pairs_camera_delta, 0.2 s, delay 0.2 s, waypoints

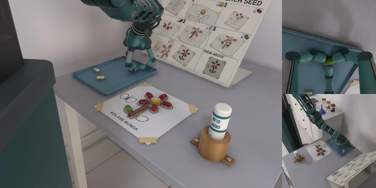R -16 -91 852, -3 85 52, 53 46 -72, 18, tips 0 -17 135, 15 9 135, -15 9 135. Base. Camera 366, 3 -85 -52

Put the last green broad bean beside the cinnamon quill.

position x=+1 y=-27 z=-16 grip=-15 thumb thumb_x=+0 thumb_y=+3 thumb_z=-2 index index_x=-5 index_y=-3 index_z=-3 middle middle_x=+5 middle_y=-3 middle_z=-3 | base forward=+0 left=+0 turn_left=+0.0
